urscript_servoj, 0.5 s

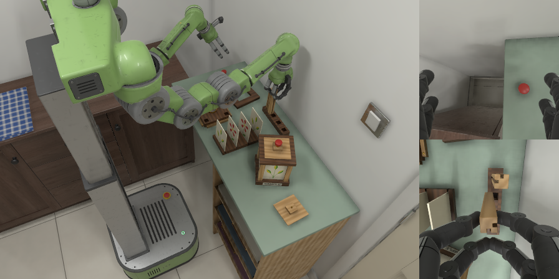R joints -14 43 24 36 134 129 147, 656 -50 178, 1 0 -100, 100 3 1, 10, tips 18 -13 145, 18 13 145, -18 5 145, -18 -4 145. L joints 20 -10 47 78 29 -97 97, 588 382 168, 53 21 -82, 2 -97 -23, 126, tips 18 74 147, 18 -74 147, -18 -74 147, -18 74 147. Torso joints 826. Base. Camera -15 -841 1188, 25 55 -80, 91 -42 -1
servoj([-0.2524, 0.7485, 0.4222, 0.6311, 2.3329, 2.2461, 2.5585]) # right
rq_move(234) # right
set_thumb([0.018, -0.013, 0.145]) # right
set_index([0.018, 0.013, 0.145]) # right
set_middle([-0.018, 0.005, 0.145]) # right
set_ring([-0.018, -0.004, 0.145]) # right
servoj([0.3407, -0.1681, 0.8288, 1.3627, 0.4985, -1.7005, 1.6957]) # left
rq_move(0) # left
set_thumb([0.018, 0.074, 0.147]) # left
set_index([0.018, -0.074, 0.147]) # left
set_middle([-0.018, -0.074, 0.147]) # left
set_ring([-0.018, 0.074, 0.147]) # left
set_torso([0.826])
set_base([0.000, 0.000, 0.0000])

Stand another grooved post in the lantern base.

servoj([-0.3810, 0.2460, 0.9378, 0.7516, 2.1614, 2.5019, 1.9060]) # right
rq_move(255) # right
set_thumb([0.018, 0.023, 0.120]) # right
set_index([0.018, -0.036, 0.105]) # right
set_middle([-0.018, -0.041, 0.102]) # right
set_ring([-0.018, 0.042, 0.101]) # right
servoj([0.3396, -0.1408, 0.7700, 1.3976, 0.4996, -1.7052, 1.6985]) # left
set_torso([0.830])
set_base([0.000, 0.000, -0.0001])
